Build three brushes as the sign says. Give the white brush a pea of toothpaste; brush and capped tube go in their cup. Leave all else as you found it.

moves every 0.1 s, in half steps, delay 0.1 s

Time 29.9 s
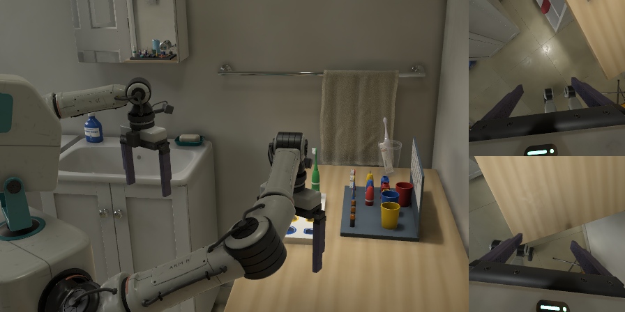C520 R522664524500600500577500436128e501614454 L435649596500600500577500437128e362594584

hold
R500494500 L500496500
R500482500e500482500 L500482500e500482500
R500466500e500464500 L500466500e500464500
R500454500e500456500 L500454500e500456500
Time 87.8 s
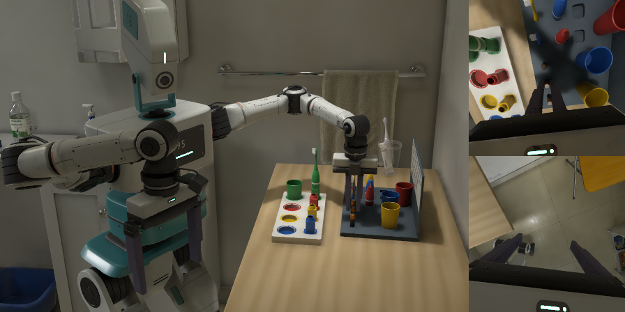C520 R461643479500600500432500426128e392594505 L583691639500600501597500478014e545619704

hold
hold
L500474500500500500495
L498446501
L485428510500504500504
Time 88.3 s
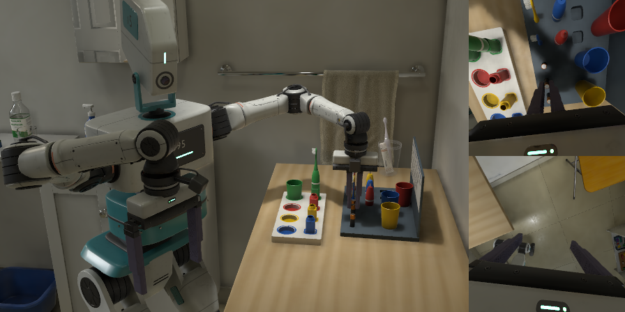C520 R461643479500600500432500426128e392594505 L583687639500600500597500478013e545619704

L469422519500506500500
L448438532500508500500
L429460543501510502500
L418472549501512502500
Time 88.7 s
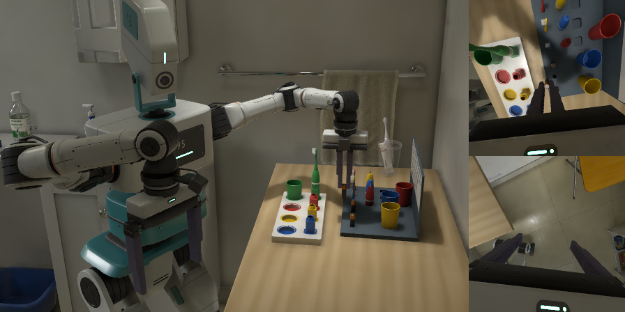C520 R461643479500600500432500426128e392594505 L574673644501600500596499473013e542619709

L419478547501514502500
L431492539500512503500
L450506530500508503500
L470514518
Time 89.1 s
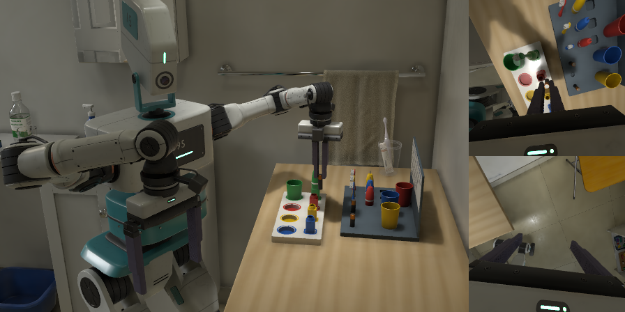C520 R460643479500600500432500426128e392594505 L558669654501600499593499464013e533624720

L485514507501502502500
L494510502
hold
hold
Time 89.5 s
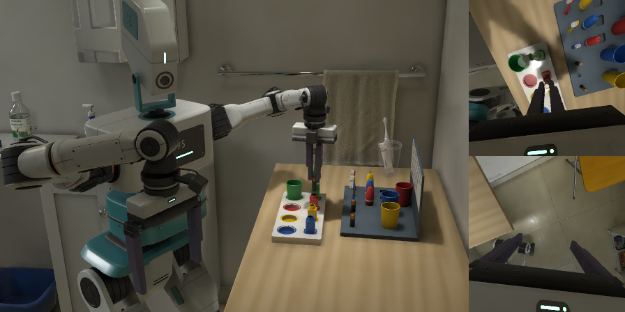C520 R461643479500600500432500426128e392594505 L555672656500600500593500463013e530627723

L500500500
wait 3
L500502500
L499508498
L499510498
L500510500
L500512500
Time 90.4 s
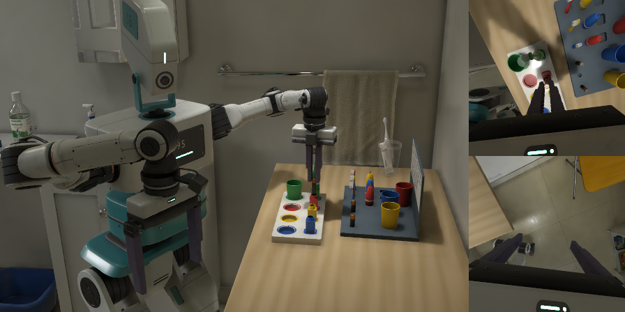C520 R461643479500600500432500426128e392594505 L555673655500600500593500463013e530627723

L500512500
L500510500
L500510500
L500512500
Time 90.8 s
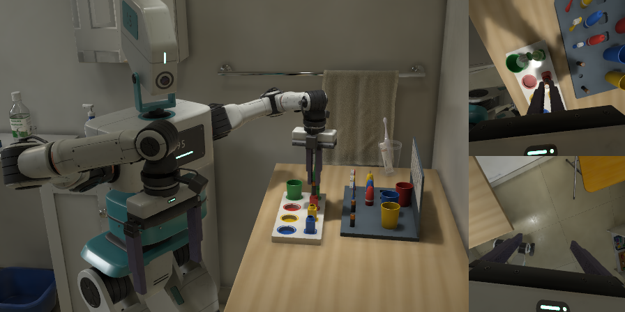C520 R461643479500600500432500426128e392594505 L555675655500600500593500463013e529627723

L500512500
L500510500
L500510500
L500512500
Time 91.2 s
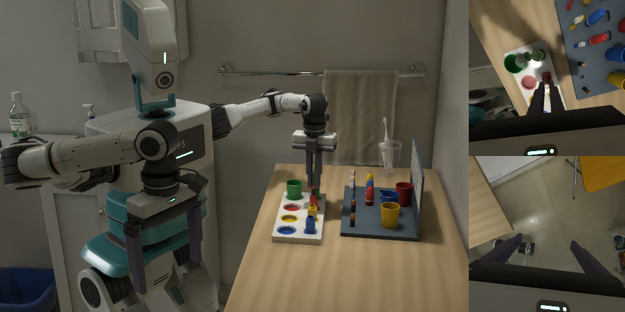C520 R461643479500600500432500426128e392594505 L555678655500600500593500463013e529627724

L500512500
L500510500
L500510500
L500510500
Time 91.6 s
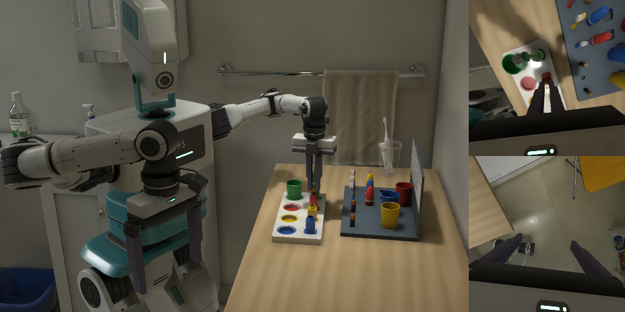C520 R461643479500600500432500426128e392594505 L555681655500600500593500463013e528627724

L500510500e499508498
L500512500
L500510500
L500508500
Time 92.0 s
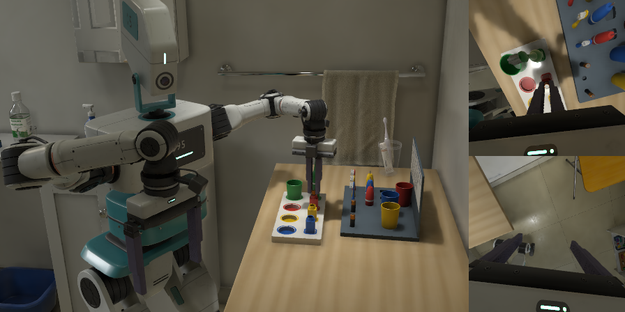C520 R460643479500600500432500426128e392594505 L555683655500600500593500463013e528629724

L500504500
hold
hold
L500500500500500500515
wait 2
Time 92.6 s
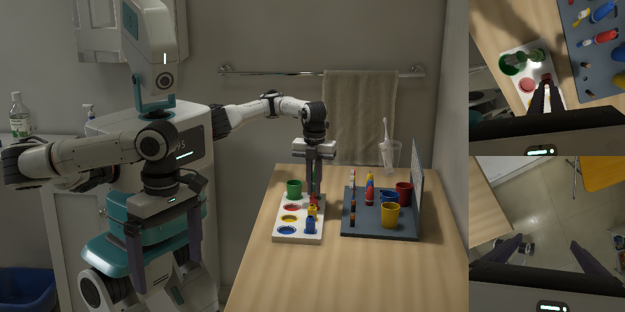C520 R461643479500600500432500426128e392594505 L555684655500600500593500463013e528629725

hold
hold
hold
hold
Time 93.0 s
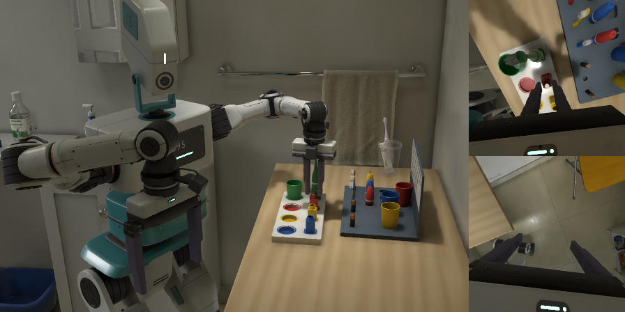C520 R461643479500600500432500426128e392594505 L555684655500600500593500463028e528629725

hold
L500476500
L503450500
L520434499500494500500
L540434494501488502500
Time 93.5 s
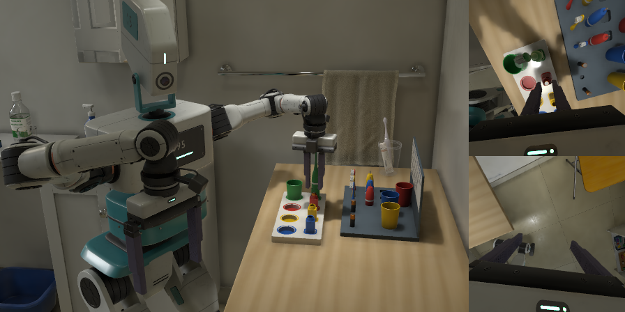C520 R460643479500600500432500426128e392594505 L556677655501600500593499463028e528628724

L566456491501480502500
L587484488500474500500
L595500487499472498500
L592510487499472498500e527474464
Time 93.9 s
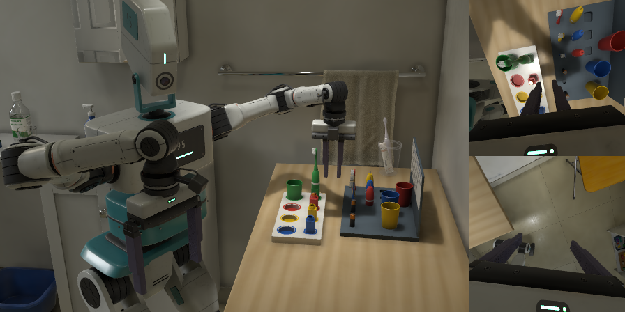C520 R461643479500600500432500426128e392594505 L571669653499600500598501479028e536623717

L572520491500478497500
L549528495500486497500
L524528497499492498500
L510520499
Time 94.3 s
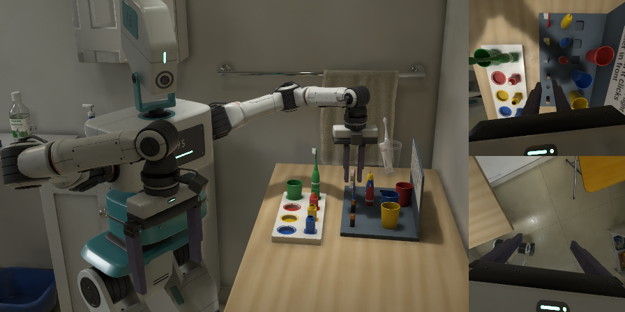C520 R461643479500600500432500426128e392594504 L585673651499600500600501493028e541619711

L503512500
L500504500502500499500
hold
L502500499
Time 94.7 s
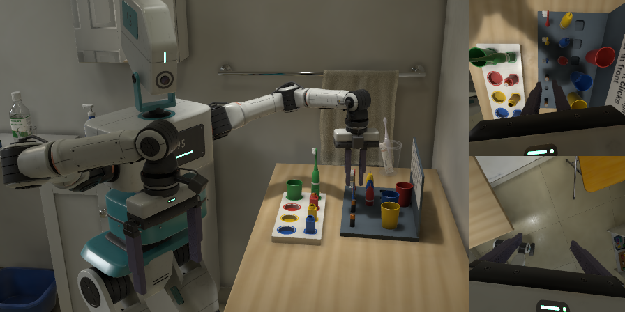C520 R460643479500600500432500426128e392594504 L586675651500600500600500494028e541620711

hold
hold
hold
L498520501
L498540501
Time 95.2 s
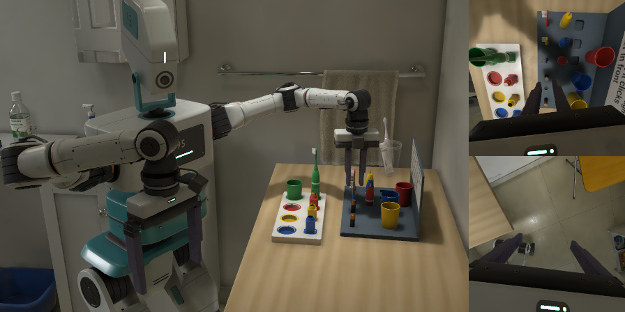C520 R461643479500600500432500426128e392594504 L586675651500600500600500494028e541619711

L498552501
L499556498
L499550498
L500538500
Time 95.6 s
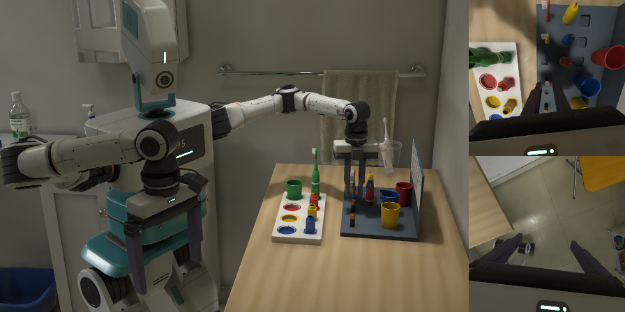C520 R461643479500600500432500426128e392594504 L585686651500600500600500494028e540621711

L500520500
hold
hold
L500498500500498500481
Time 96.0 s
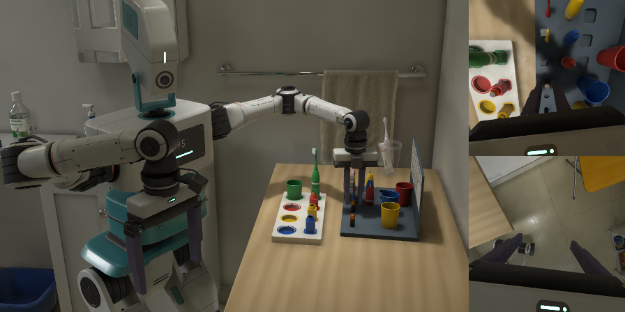C520 R461643479500600500432500426128e392594504 L585691651500600500600500494028e540622712

hold
hold
hold
hold
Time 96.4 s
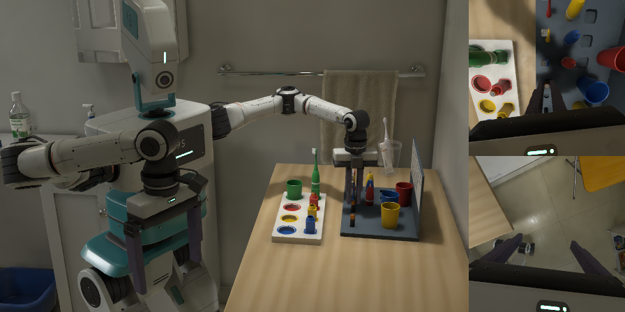C520 R461643479500600500432500426128e392594504 L585691651500600500600500495013e540622712

hold
hold
L500500500500502500495
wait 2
L500476500
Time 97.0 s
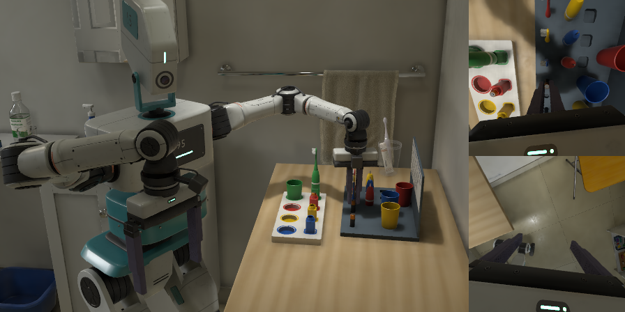C520 R461643479500600500432500426128e392594504 L585691651500600500600500494013e540622712

L497450500
L488430495500504500500
L472424490501512502500
L449438478501522502500
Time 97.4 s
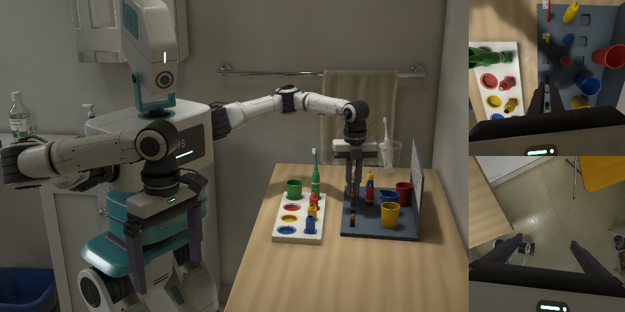C520 R461643479500600500432500426128e392594504 L584682651500600500600500493013e540621712

L430462471500528500500
L424476468500532500500
L422480467500532503500
L423482466500532503500e502486493
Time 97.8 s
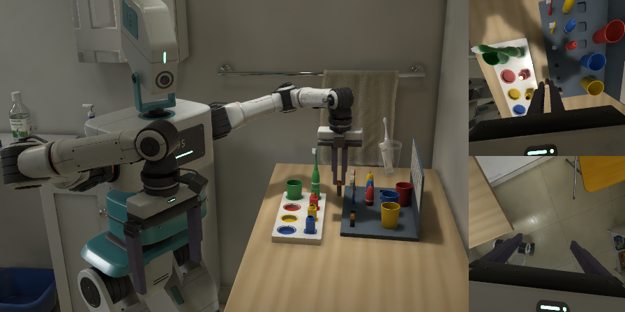C520 R460643479500600500432500426128e392594504 L571671645501600500596499473013e540620712

L424486468498532501500
L438496474498526501500
L455510481498518501500
L474516488498510501500
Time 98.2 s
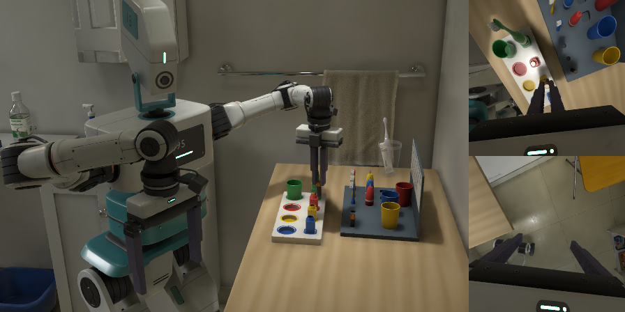C520 R460643479500600500432500426128e392594504 L555668638501600500588499452013e541618711

L488514495501506502500
L496510498
hold
hold
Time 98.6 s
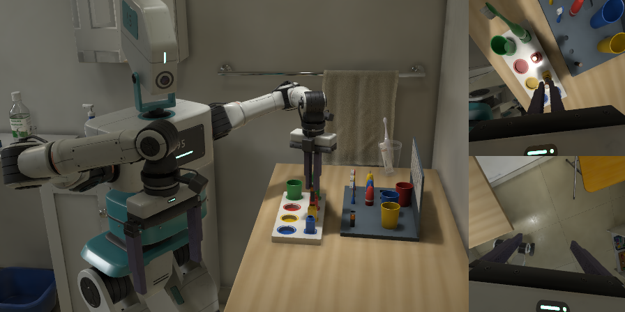C520 R461643479500600500432500426128e392594505 L551671637500600500585500447013e541618710

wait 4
L499502498
L499506498
L499510498
L499512498
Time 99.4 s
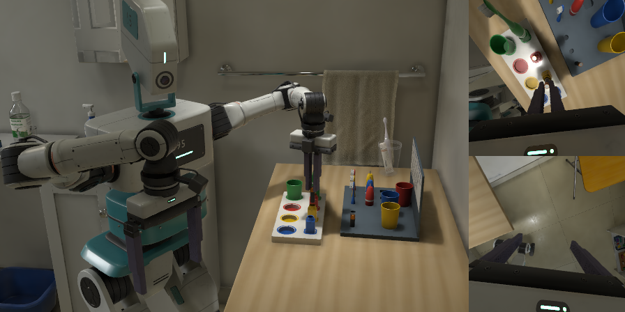C520 R461643479500600500432500426128e392594505 L551672636500600500585500447013e541618710

L500510500
L500510500
L500510500
L500510500
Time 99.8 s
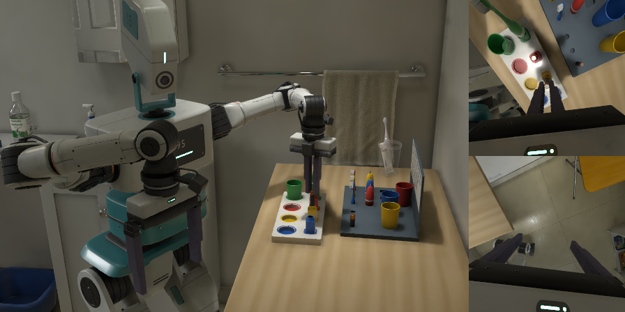C520 R461643479500600500432500426128e392594504 L551675636500600500585500447013e541618710

L500510500
L500510500
L500510500
L500510500
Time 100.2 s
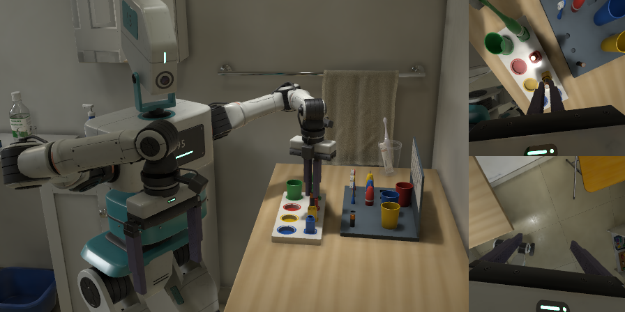C520 R461643479500600500432500426128e392594504 L551677636500600500585500447013e541619710

L500510500
L500510500
L500510500
L500510500
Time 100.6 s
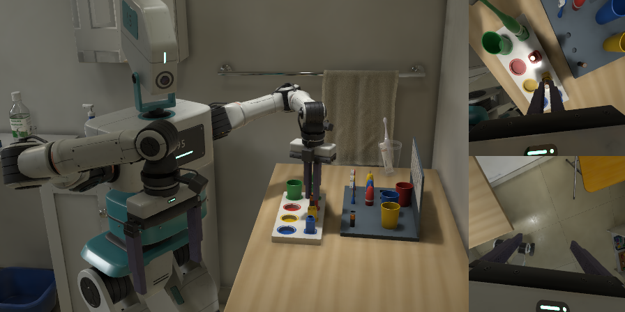C520 R461643479500600500432500426128e392594505 L551679636500600500585500447013e541619711

L500510500
L500510500
L500510500
L500510500
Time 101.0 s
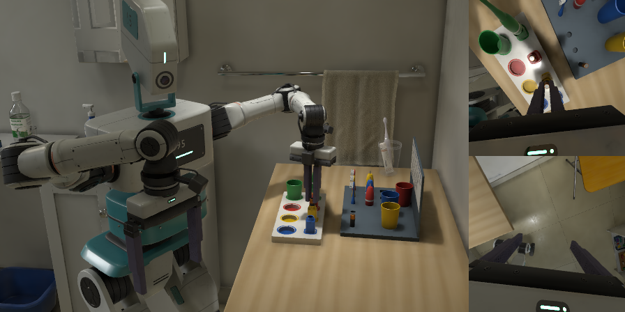C520 R461643479500600500432500426128e392594505 L551681636500600500585500447013e541620711

L500510500
L500510500
L500508500
hold
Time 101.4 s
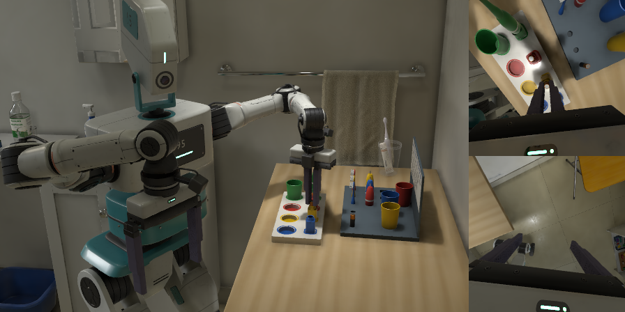C520 R461643479500600500432500426128e392594505 L551684636500600500585500447013e541620711

hold
hold
L500500500500500500515
hold
hold
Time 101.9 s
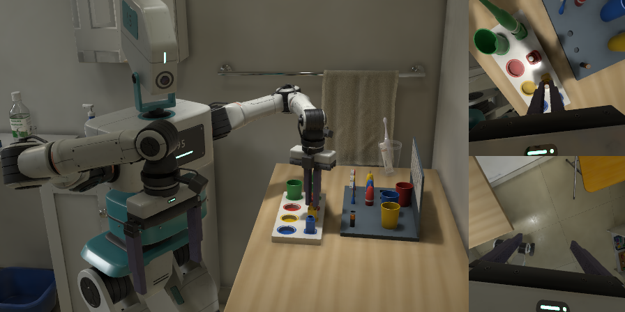C520 R461643479500600500432500426128e392594505 L551684636500600500585500447014e541620711

hold
hold
hold
L500476500
L504450499
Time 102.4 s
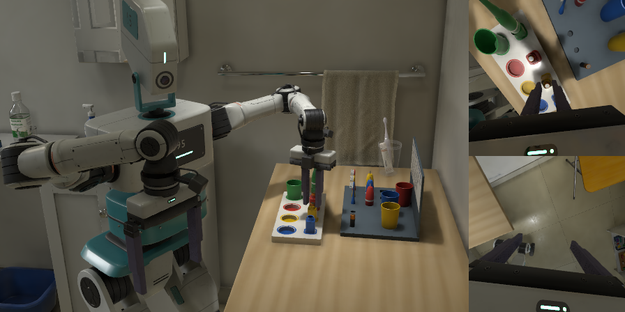C520 R461643479500600500432500426128e392594505 L551684636500600500585500447028e541620711

L519434494500494500500
L538432489500488500500
L561456479500480500500e518472469
L580484473500474500500
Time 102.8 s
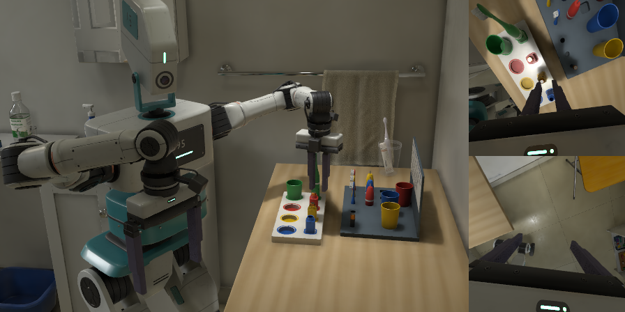C520 R460642479500600500432500426128e392594505 L557670634500600499588500453028e542617708

L591500471500472500500
L587510472500472500500
L567520479502478499500
L544530486500486497500
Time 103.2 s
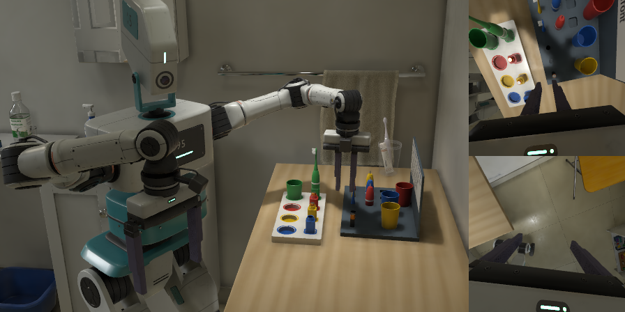C520 R461643479500600500432500426128e392594505 L575670628499600500596501472028e547613699

L523528493
L510518496499498498500
L504510499
hold
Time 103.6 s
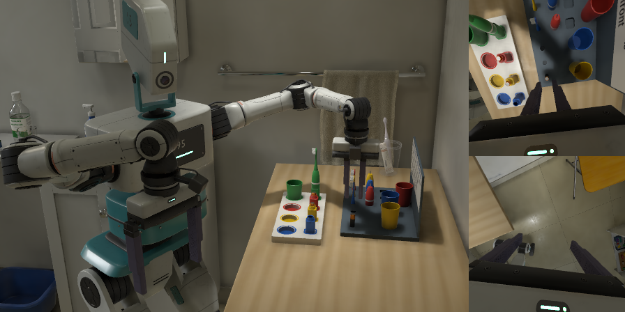C520 R461642479500600500432500426128e392594505 L580675627500600500597500476028e549614695

hold
hold
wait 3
L499518498500498500500
L499538498
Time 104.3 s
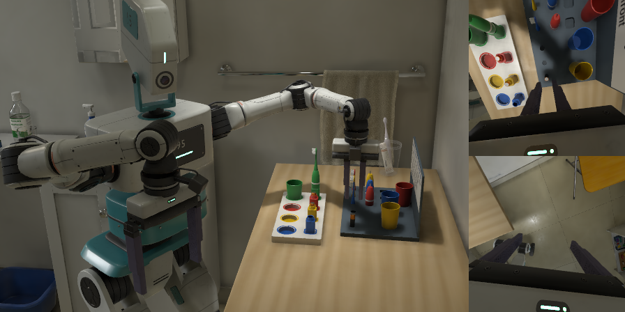C520 R461643479500600500432500426128e392594504 L580675627500600499597500476028e549614696

L499554498
L499560498501500502500e503508495
L500550500
L502534499
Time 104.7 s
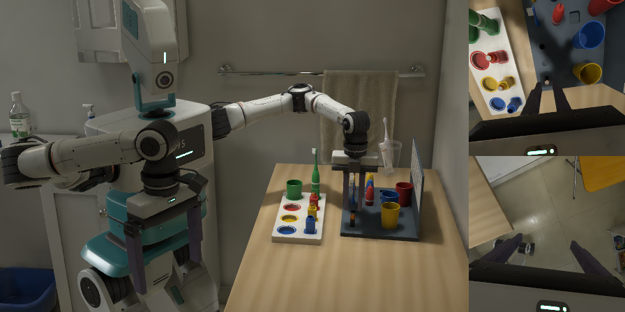C520 R461643479500600500432500426128e392594505 L580686627499600500597501477028e550616695

L500520500
hold
hold
L500498500500500500481
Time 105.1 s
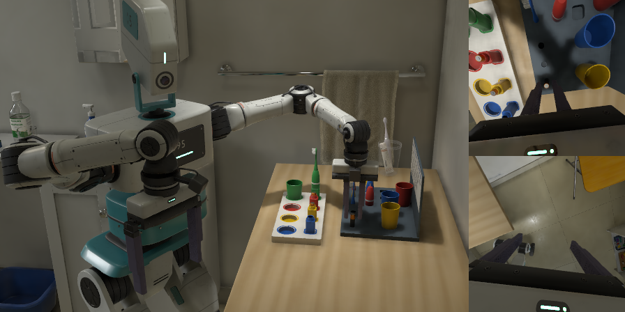C520 R461643479500600500432500426128e392594505 L580691626500600500597500477028e550617695

hold
L500500500
hold
hold
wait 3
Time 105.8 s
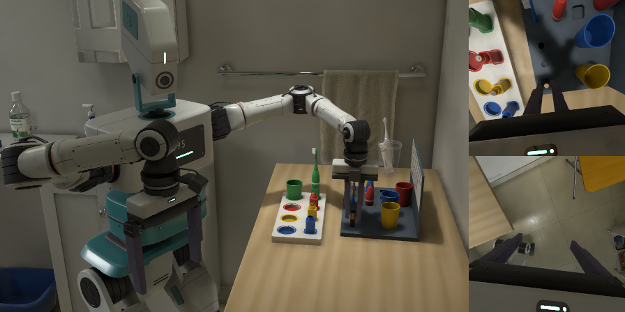C520 R461643479500600500432500426128e392594505 L580691626500600500597500477014e550617695

hold
L500500500500500500495
hold
L500500500500500500504
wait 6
L498476501
L497450500
L486430496500506500500
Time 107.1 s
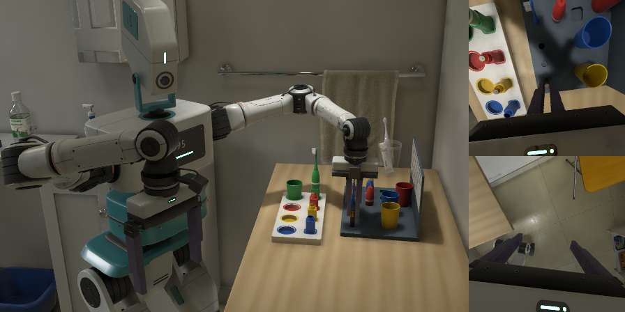C520 R461643479500600500432500426128e392594505 L580687627500600500597500477013e550617695

L472422492502512499500
L453438488500520500500
L435462483500528500500
L428476481501532502500e499482496
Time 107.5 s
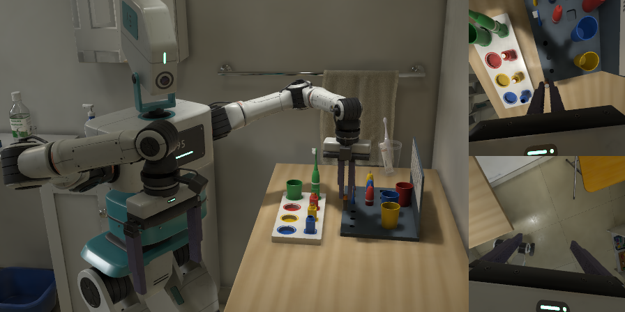C520 R460643479500600500432500426128e392594505 L572673624500600500594499466013e549613696

L426480479501534502500
L426482479500532503500
L430486481500530503500
L444496485498526501500
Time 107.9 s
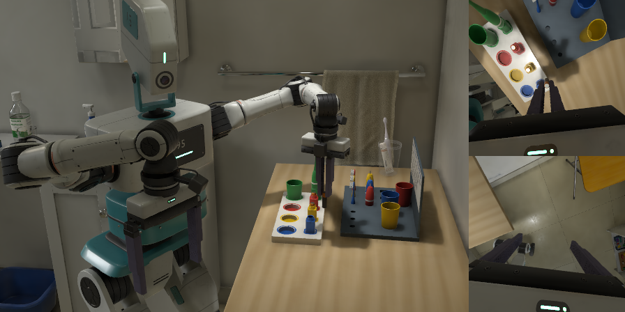C520 R461643479500600500432500426128e392594504 L555669620500600500582500443013e549610694

L458508489498518501500
L473516494500510503500
L489514496500506500500
L496508498500502500500
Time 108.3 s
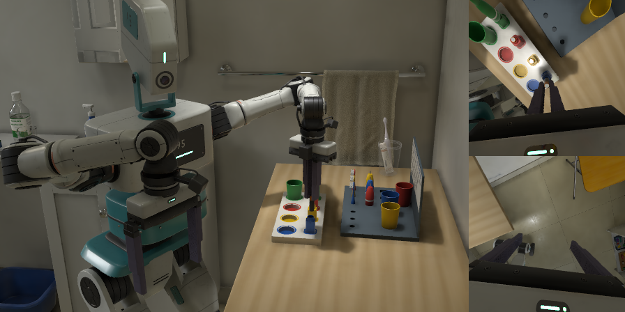C520 R461643479500600500432500426128e392594505 L547671618500600500575500434013e550610693

L499504498
L500502500
hold
hold
hold
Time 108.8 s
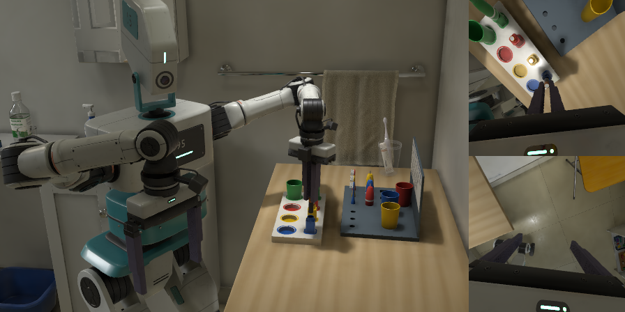C520 R461643479500600500432500426128e392594504 L547671618500600500574500433013e550610692

hold
L500502500
L499506498497500503500
L499510498
L500510500
L502510499
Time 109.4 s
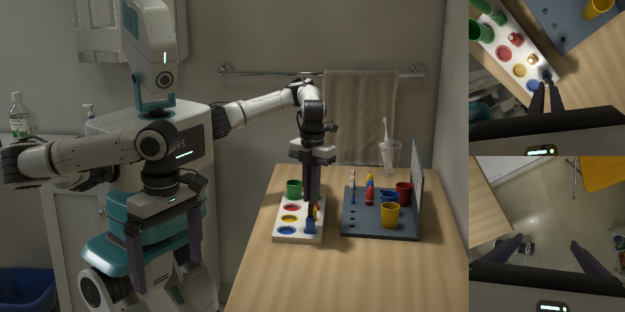C520 R461642479500600500432500426128e392594504 L547673617498600499575500433013e550611693

L500510497
L500510500
L498512501
L500510500
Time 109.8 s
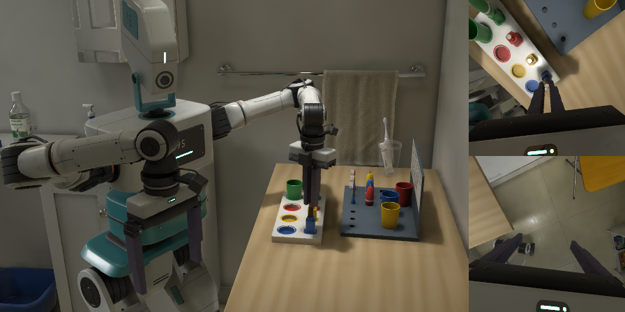C520 R461643479500600500432500426128e392594504 L547675617498600499574500433013e550612693

L500510500
L500510500
L500510500
L500510500
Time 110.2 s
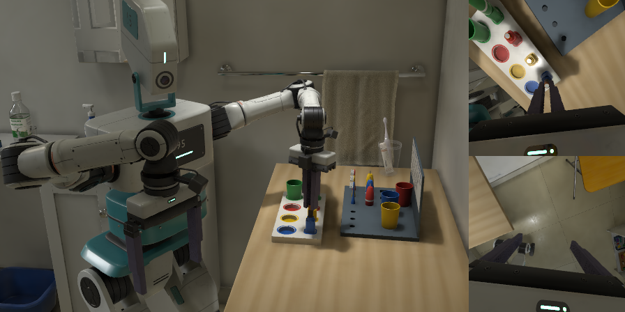C520 R461643479500600500432500426128e392594504 L547678617499600499574500433013e550613693

L500510500
L500510500
L500510500
L500510500
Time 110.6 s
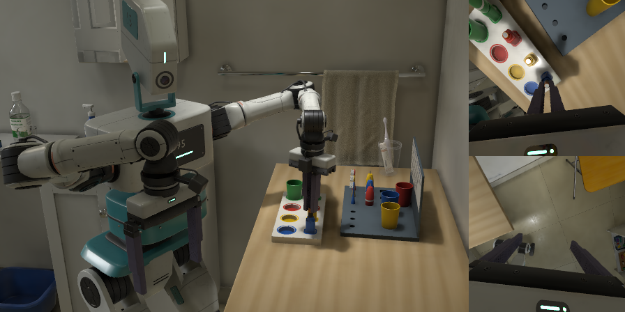C520 R461643479500600500432500426128e392594504 L547680617498600499574500433013e550613693

L500510500
L500510500
L500510500
L500510500
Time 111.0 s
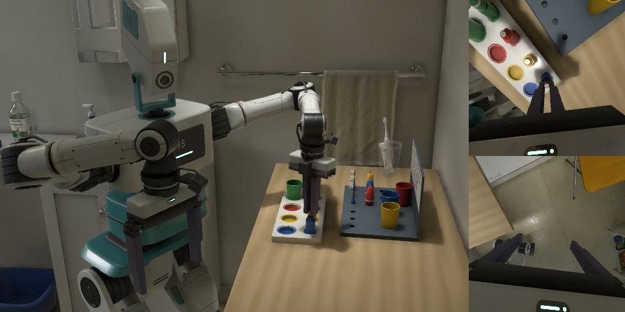C520 R461643479500600500432500426128e392594504 L547682617498600499574500433013e550614693

L500510500
L500508500
hold
hold
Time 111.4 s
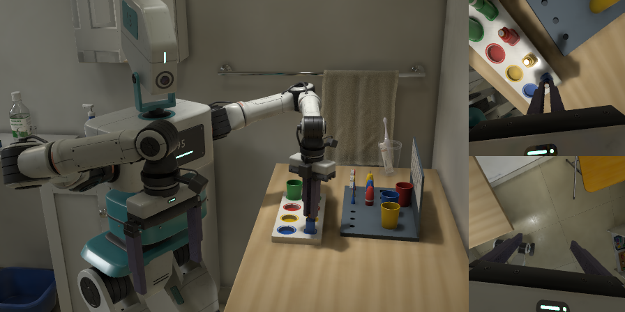C520 R461643479500600500432500426128e392594504 L547684617498600499574500433013e550615693

hold
L500500500500500500515
hold
hold
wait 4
